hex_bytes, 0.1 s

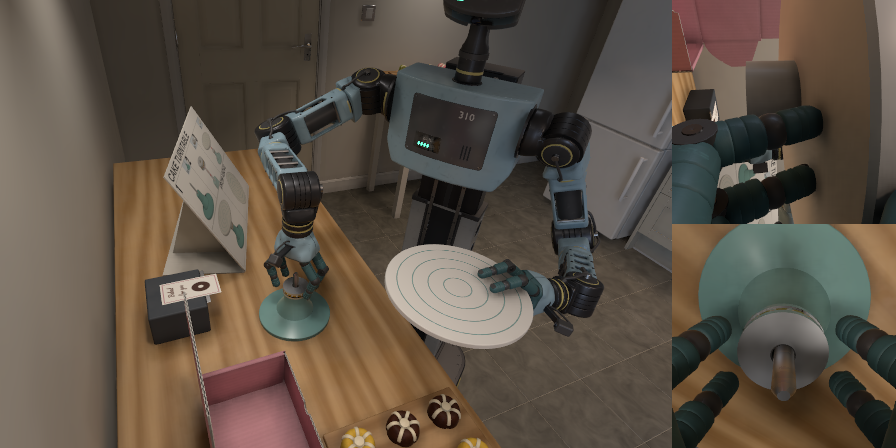R -38 604 658, 0 100 -1, -90 0 43, 56, tips 19 -36 130, 19 36 131, -19 36 131, -19 -36 131. L 291 488 526, -95 -16 -25, 15 -99 4, 6, tips 19 33 131, 19 11 113, -19 11 113, -19 32 131. Base. Camera 696, 4 56 82, 100 -8 0

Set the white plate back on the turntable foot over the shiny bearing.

8057FA6F77FA8397FF7E8800800800800800800800800800800800800800800800800800800FFF800800800800800800800800800800800800800800800
